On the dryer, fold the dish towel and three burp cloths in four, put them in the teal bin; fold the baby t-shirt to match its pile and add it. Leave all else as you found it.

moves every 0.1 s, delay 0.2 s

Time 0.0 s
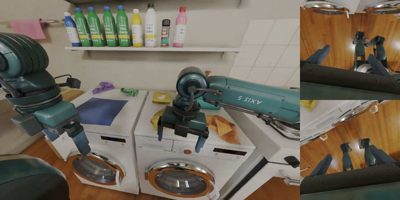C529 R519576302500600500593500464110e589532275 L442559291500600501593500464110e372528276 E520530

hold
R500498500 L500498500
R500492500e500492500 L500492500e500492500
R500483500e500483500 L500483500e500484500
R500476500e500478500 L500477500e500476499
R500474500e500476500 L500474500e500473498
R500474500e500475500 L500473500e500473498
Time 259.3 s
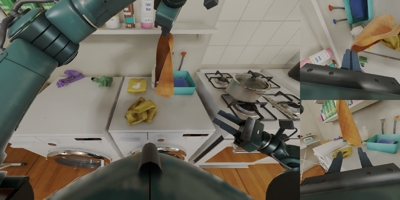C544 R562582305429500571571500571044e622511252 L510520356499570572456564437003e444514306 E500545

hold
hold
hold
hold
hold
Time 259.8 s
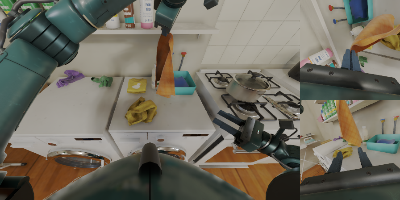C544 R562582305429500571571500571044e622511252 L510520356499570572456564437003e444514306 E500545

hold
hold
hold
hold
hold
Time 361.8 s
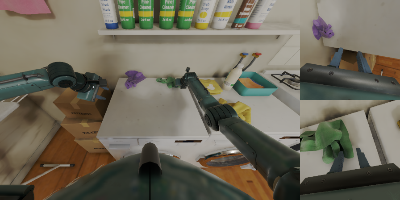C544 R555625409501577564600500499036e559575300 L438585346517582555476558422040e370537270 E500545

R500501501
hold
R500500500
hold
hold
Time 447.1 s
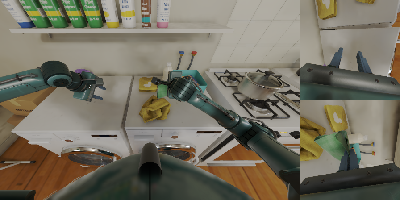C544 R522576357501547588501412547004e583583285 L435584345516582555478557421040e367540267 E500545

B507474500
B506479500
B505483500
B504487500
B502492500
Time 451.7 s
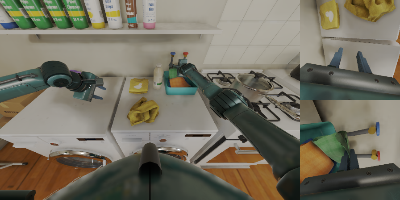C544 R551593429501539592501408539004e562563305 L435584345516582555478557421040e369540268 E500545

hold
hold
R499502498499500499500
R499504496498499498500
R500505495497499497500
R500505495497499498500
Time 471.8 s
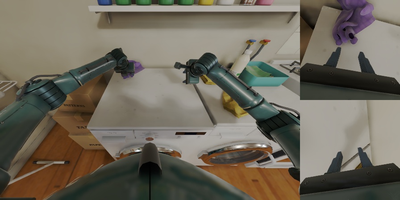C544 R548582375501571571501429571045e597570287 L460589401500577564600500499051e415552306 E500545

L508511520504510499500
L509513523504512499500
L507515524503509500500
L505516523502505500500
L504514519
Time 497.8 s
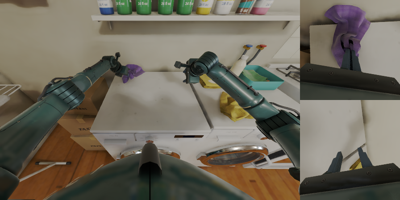C544 R548580375501571571501429571045e597570287 L453600416523575562594500465003e428555308 E500545

R500480500e500479500 L500479500e500479500
R500481500e500479499 L500481500e501479500
R500486500e501482498 L500486500e503481500
R500494500 L500493500
R500499500 L500499500
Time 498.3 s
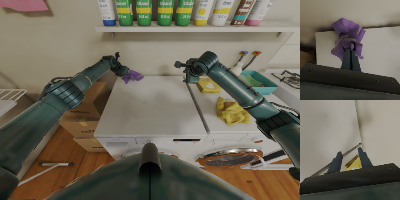C544 R548581375501571571501429571045e597570287 L453600416524574562594500465003e428555308 E500545

hold
hold
hold
hold
hold
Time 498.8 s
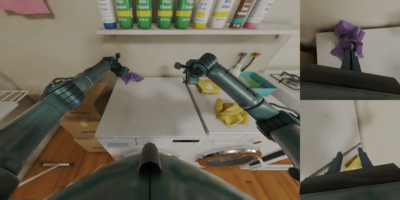C544 R548582375501571570501430571045e597570287 L453601416524575562594500465003e428554308 E500545

hold
R498500498501501502500 L501496497500501501500
R497499496502502505497 L503492494501503503500
R495499494502503507500 L503490491501504504500
R494499493503504508500 L504488490501504505500
R493500492503504508500 L505486489501505505500
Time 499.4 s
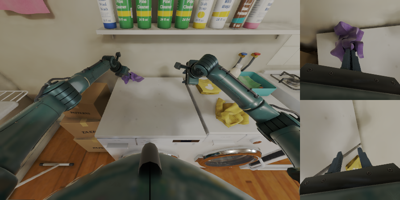C544 R547582374499570572506428569042e598571286 L454599415523575562593503462003e425555308 E500545

R493499491504504509500 L506484488501505506500
R492498490504505511500 L505482486501506507500
R492498489504506512496 L506480485501506507500
R491498489504506512500 L506479484501507508500
R490499488505506513495 L507479484501507508500
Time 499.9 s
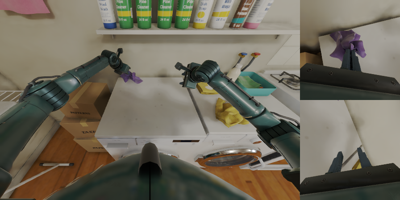C544 R543581370494565576522426564042e599575282 L456592409521576562589512455003e416553306 E500545

R489498488505506514500 L507477483502508509500
R489498487506506514500 L507476482502508509500
R489498487506507514500 L507476482501508509500
R489498486506507515496 L508475482501508509500
R489498486506507516500 L508474481502509510500
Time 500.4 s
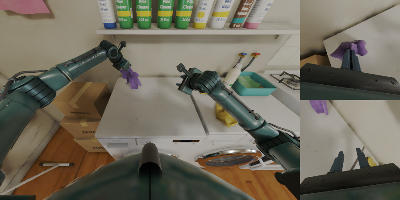C544 R537580363488553584549429552036e598582277 L460579399517577562578528444003e409548304 E500545

R489498486506507516500 L508474481502509510500e493481498
R487498487505507515500 L508472482502509510500e496479500
R487498488505507515500 L509470484501509510500
R486498488506507515500 L509469485502509511500
R486498488506507514497 L510468486502510511500
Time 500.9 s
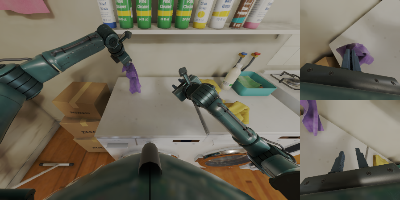C544 R531578355487541590573442537032e593592270 L464564390513577562562543434003e406539303 E500545

R485498488505506514500 L509468486502510511500
R486498489505506514500 L509468486502509511500
R487498489505506514500 L509470487502509511500
R487498489505506513500 L509471487502509510500
R487498489505506513500 L508471487502508510500
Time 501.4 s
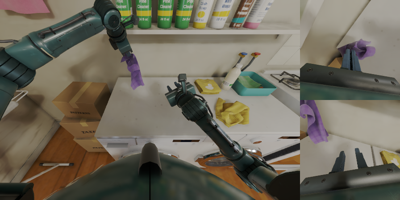C544 R524577349489527596590461521029e583603263 L469547382508577563540556427003e408529304 E500545

R488498489505506512500 L508472488502508510500
R489499490504506512497 L508474489502508509500
R490499491504505511500e482507486 L507476490501507508500
R490499492504504510500 L506477490501506508500
R491499492504504509500 L506478491501506508500
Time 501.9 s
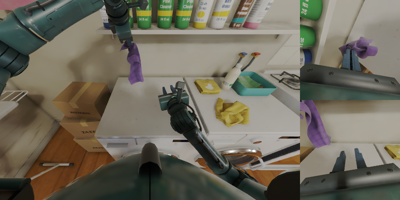C544 R517576344495517598598481508026e570610255 L473533375504576565518564425003e411520303 E500545

R492500493503504509500 L506481492501506507500
R493499494503504508500 L505484493501505505500
R494499495502503506500 L504486494501504505500
R495499495502502505500 L503489495501504504500
L502493497
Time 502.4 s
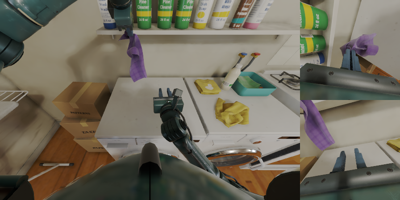C544 R513576340500510600600497500026e562614248 L476523371502575566503566425003e415513303 E500545

hold
hold
hold
hold
hold
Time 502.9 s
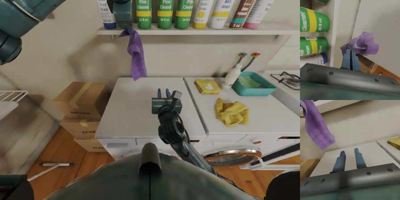C544 R512576339501509600600500499026e559614246 L477520370502575567499567425003e416512302 E500545

R501500500 L500500500
hold
hold
hold
B499500500
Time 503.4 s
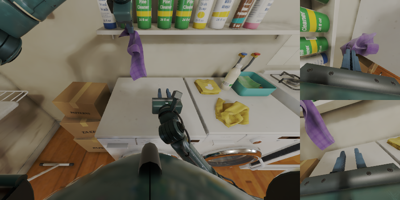C544 R512576339501509600600500499026e560614246 L477520370502575567499567425003e416512302 E500545

B492500500
B479500499
R500499498 B463500498
L500497496501500501500 B450500498
L500498497 B444500498
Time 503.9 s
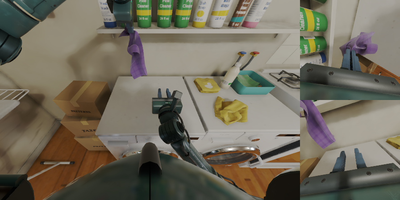C545 R512576339501509600600500499026e560614247 L477521370502575566499566425003e416512303 E500545

B446501498
B453501498
B466500499
B482500499
hold
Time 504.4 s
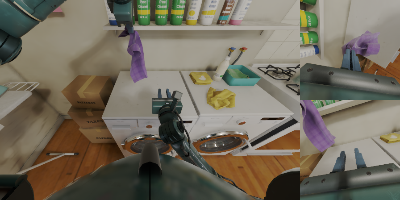C544 R512576339501508600600500499026e560614249 L477520370501574567499567426003e416512305 E500545

hold
hold
hold
hold
hold
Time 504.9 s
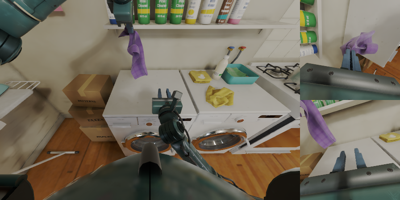C544 R512576339501509600600500499026e560614246 L477521370501574567499567426003e416512302 E500545

hold
hold
hold
hold
hold
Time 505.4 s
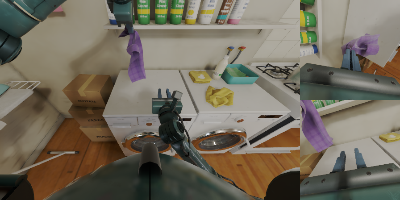C544 R512576339501509600600500499026e560614246 L477520370501574567499567426003e416512302 E500545

hold
hold
hold
hold
hold
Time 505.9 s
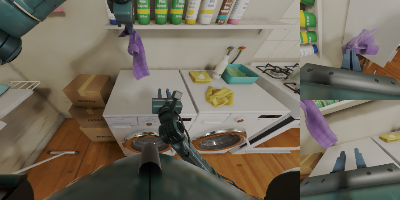C544 R512576339501509600600500499026e560614246 L477520370501574567499567426003e416512302 E500545

hold
hold
hold
hold
hold
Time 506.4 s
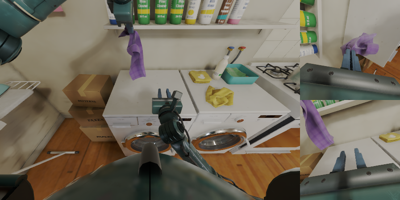C544 R512576339501509600600500499026e560614246 L477520370501574567499567426003e416512302 E500545

hold
hold
hold
hold
hold
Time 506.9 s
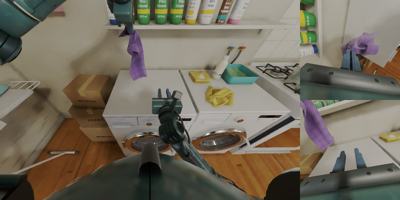C544 R512576339501509600600500499026e560614246 L477520370501574567499567426003e416512302 E500545

hold
hold
hold
hold
hold
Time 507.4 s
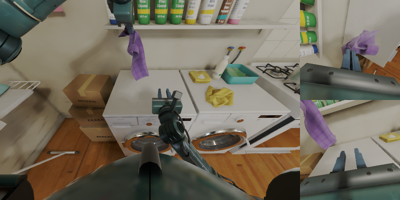C544 R512576339501509600600500499026e560614246 L477520370501574567499567426003e416512302 E500545

hold
hold
hold
hold
hold
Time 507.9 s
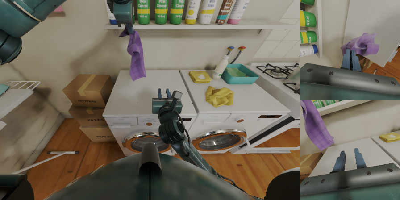C544 R512576339501509600600500499026e560614246 L477520370501574567499567426003e416512302 E500545

hold
hold
hold
hold
hold
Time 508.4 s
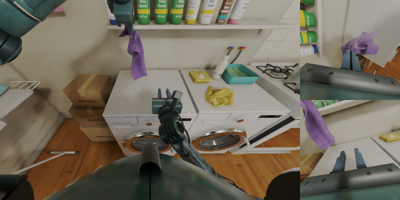C544 R512576339501509600600500499026e560614246 L477520370501574567499567426003e416512302 E500545

hold
hold
hold
hold
hold
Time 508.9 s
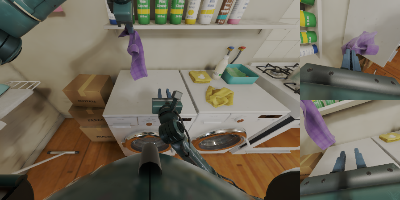C544 R512576339501509600600500499026e560614246 L477520370501574567499567426003e416512302 E500545

hold
hold
hold
hold
hold
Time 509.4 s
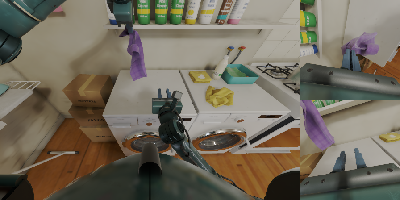C544 R512576339501509600600500499026e560614246 L477520370501574567499567426003e416512302 E500545

hold
hold
hold
L501500500500498498500
L503500500500496496500
L504500500500494495500
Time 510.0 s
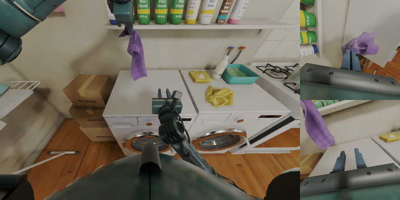C544 R512576339501509600600500499026e560614246 L477520370501574567499567426003e416512302 E500545

L505499501500493494500
L506499501500492493500
L506499500499490493500
L507499500499489492500
L508499500500489491500
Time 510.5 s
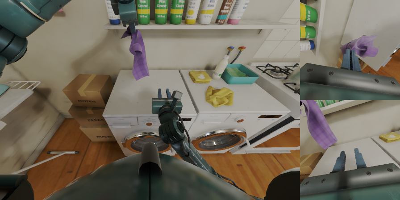C544 R512576339501509600600500499026e560614246 L479520370501575567516566426003e418512303 E500545

L507499501500488490500
L507499501500487489500
L509499501500487489500
L509499501499486488500
L509499501499486488500
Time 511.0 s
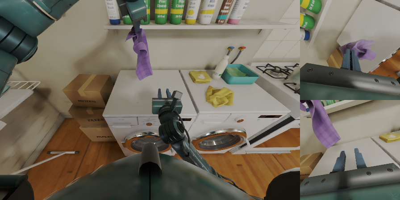C544 R512576339501509600600500499026e560614246 L483520370499575566543560432003e423512304 E500545

L509499501500486488500
L510499500500486488500
L509499500499485488500
L509499501499485488500
L509499501500486488500
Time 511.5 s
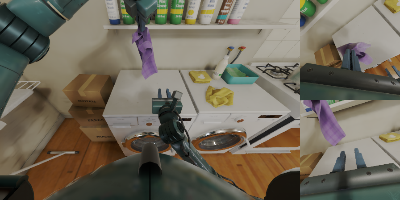C544 R512576339501509600600500499026e560614246 L488519371499577564571546446003e429512305 E500545

L510499501500486488500e509497500
L509499501500486489500
L509498500499487489500
L508499500499487489500
L507499501500488490500
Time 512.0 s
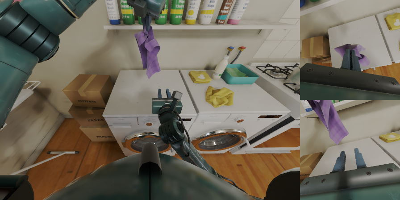C544 R512576339501509600600500499026e560614246 L493519371499577563590528467003e434512306 E500545

L508499501500489490500
L508499501500489491500
L507500501500490492500
L506499500500491493500
L505499500500492493500
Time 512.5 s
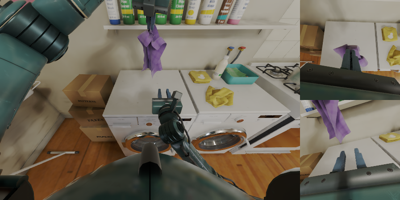C544 R512576339501509600600500499026e560614246 L497519371500578562598512485003e439512306 E500545

L504499500500493494500
L504500500499495495500
L502500500499497497500
L501500500500499499500
hold
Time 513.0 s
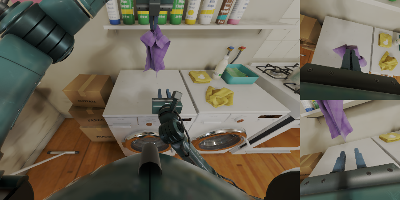C544 R512576339501509600600500499026e560614246 L500518371500579561600500499003e442512306 E500545

hold
hold
hold
hold
hold
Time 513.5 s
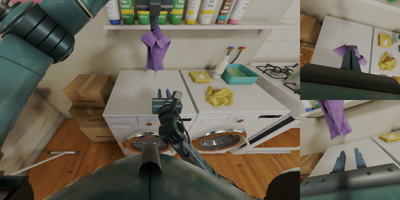C544 R512576339501509600600500499026e560614246 L500518371500579562600500499003e443512306 E500545

hold
hold
hold
hold
hold
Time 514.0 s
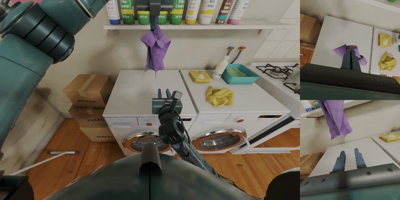C544 R512576339501509600600500499026e560614246 L500518371500579562600500499003e443512306 E500545

hold
hold
hold
hold
hold
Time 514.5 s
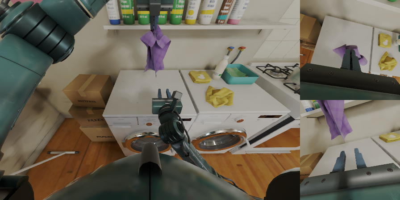C544 R512576339501509600600500499026e560614246 L500518371500579562600500499003e443512306 E500545

hold
hold
hold
hold
hold
hold
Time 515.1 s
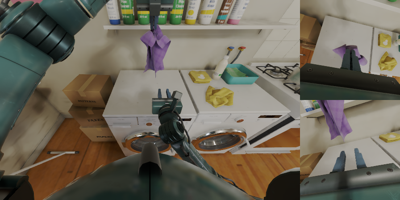C544 R512576339501509600600500499026e560614246 L500518371500579562600500499003e443512306 E500545

hold
hold
hold
hold
hold
hold
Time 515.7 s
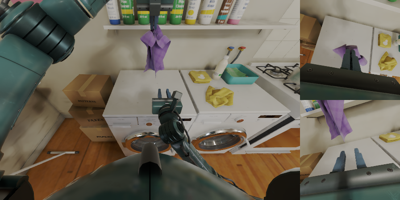C544 R512576339501509600600500499026e560614246 L500518371500579562600500499003e443512306 E500545

hold
R498500507
R496500514
R495500521
R493500525
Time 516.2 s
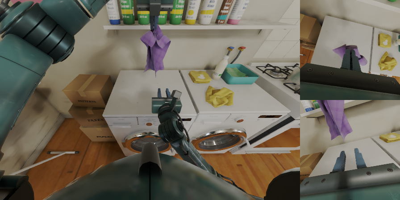C544 R511576341501509600600500499026e559614247 L500518371500579562600500499003e442512306 E500545

R492499529501500500500
R492499530
R492500529e494493522
R493500527
R494500523501499500500
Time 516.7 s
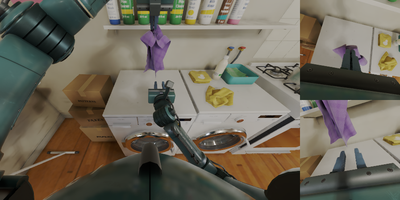C544 R508576355501508600600500499026e555612256 L500518371500579562600500499003e443512306 E500545

R495500517
R498500509
R499499503
hold
hold
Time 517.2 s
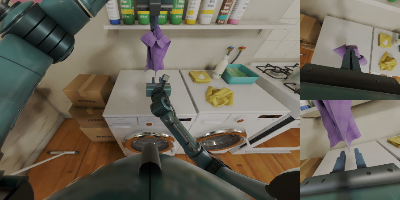C544 R505576364500507600600500500026e553609264 L500518371500579562600500499003e443512306 E500545

hold
R500500505
R500500512
R499499518
R499499521
R499498522
R500499521
